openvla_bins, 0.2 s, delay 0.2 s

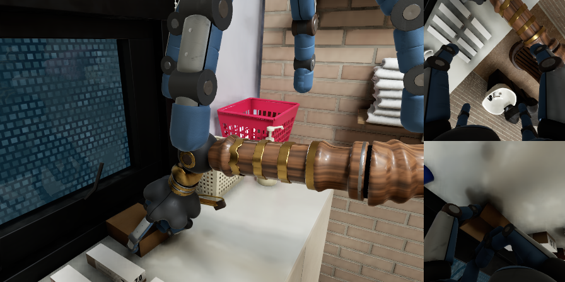R -137 222 682, -40 72 57, -59 28 -76, 100, tips 0 -53 183, -26 0 110, 0 66 184, 15 0 140. L 49 -42 242, 0 94 34, 55 -29 78, 195, tips 0 110 179, 110 0 179, 0 -110 179, -110 0 179. Camera 1561, 0 -94 -34

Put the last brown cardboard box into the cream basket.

142 104 116 128 128 128 111 128 128 128 128 128 128 128 128 128 128 128 128 128 128 128 128 128 128 255 128 128 128 128 128 128 128 128 128 128 128 128
